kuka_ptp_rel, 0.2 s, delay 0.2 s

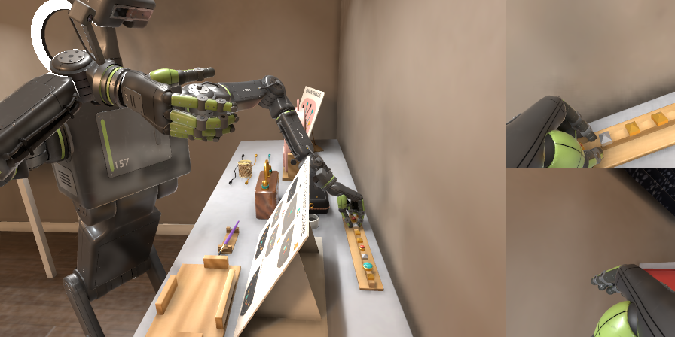R joints 85 38 -51 142 -135 88 -8, 411 -19 509, 45 89 -2, 82 -43 -38, 96, tips 15 -12 123, 21 106 124, 4 106 125, -13 107 122, -28 104 102. L joints 68 94 -116 103 -12 -23 140, 377 522 25, 30 -21 -93, -77 -64 -11, 0, tips 16 -38 125, 16 -61 125, 6 -45 64, -10 -42 57, -22 -41 51. Torso joints 458. Base. Camera 808 -366 577, -65 68 -35, 73 68 -5

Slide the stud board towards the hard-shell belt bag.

L: PTP_REL {A1 -1.45, A2 1.28, A3 1.62, A4 -1.13, A5 3.55, A6 1.90, A7 -4.67}
